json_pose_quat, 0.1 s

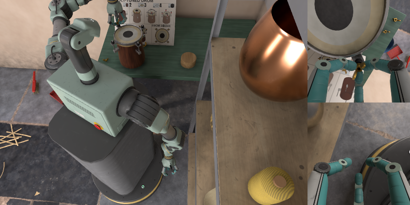R 87 -314 333, -34 -25 -91, -28 95 -15, 36, tips 0 -26 146, 22 13 147, -22 13 147. L 552 329 992, 0 -1 -100, -98 21 -1, 10, tips 0 14 131, 12 -7 132, -10 -5 131. Base. Camera -249 -478 1839, 43 31 -85, 53 -85 -4
{"right": {"position": [0.087, -0.314, 0.333], "rotation": [0.187, 0.125, -0.969, 0.103], "gripper": 0.036, "thumb": [0.000, -0.026, 0.146], "index": [0.022, 0.013, 0.147], "middle": [-0.022, 0.013, 0.147]}, "left": {"position": [0.552, 0.329, 0.992], "rotation": [0.001, 0.627, -0.779, 0.004], "gripper": 0.010, "thumb": [0.000, 0.014, 0.131], "index": [0.012, -0.007, 0.132], "middle": [-0.010, -0.005, 0.131]}, "base": [0.000, 0.000, 0.000]}

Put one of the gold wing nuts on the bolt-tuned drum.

{"right": {"position": [0.088, -0.314, 0.333], "thumb": [0.000, -0.026, 0.147], "index": [0.023, 0.013, 0.147]}, "left": {"position": [0.552, 0.329, 0.990], "rotation": [0.004, 0.601, -0.799, 0.003], "gripper": 0.000, "thumb": [0.000, 0.009, 0.128], "index": [0.003, 0.000, 0.124], "middle": [-0.004, -0.005, 0.128]}}
